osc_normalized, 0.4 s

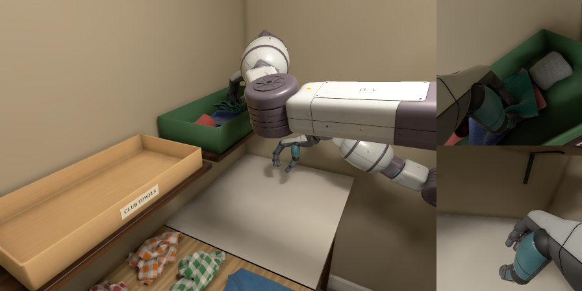R 674 -262 904, 17 34 -92, 96 -26 8, 44, tips 21 26 153, 30 90 155, 5 91 155. L 811 -162 1200, -3 0 -100, -100 -8 3, 21, tips 22 -38 153, 30 -78 154, 6 -81 154. Base. Camera 200 774 1518, 57 -71 -41, -79 -61 -5

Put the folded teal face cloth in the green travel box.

[0.000, 0.000, 0.000, 0.000, 0.000, 0.000, 0.26, 0.000, 0.000, 0.000, 0.000, 0.000, 0.000, 0.000, 0.000, 0.000, 0.022, 0.005, -0.003, 0.011, -0.009, 0.014, 0.44, -0.001, 0.032, -0.001, -0.001, -0.028, -0.003, 0.000, -0.034, -0.002, 0.000, 0.000, 0.000]
